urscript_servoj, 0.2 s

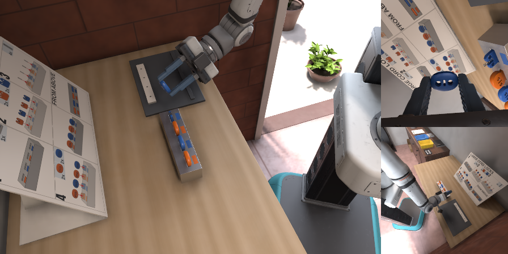R joints 117 45 118 98 68 -38, 15 -545 133, 71 -62 -32, 16 59 -79, 37. Torso joints 501. Base. Camera 542 -318 664, -60 -20 -78, -26 97 -5
servoj([2.0351, 0.7848, 2.0571, 1.7135, 1.1848, -0.6673])
rq_move(169)
set_torso([0.501])
set_base([0.000, 0.000, 0.0000])

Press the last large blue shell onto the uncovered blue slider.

servoj([2.0150, 0.8186, 2.1358, 1.8765, 1.2836, -0.4789])
rq_move(192)
set_base([0.000, 0.000, -0.0002])
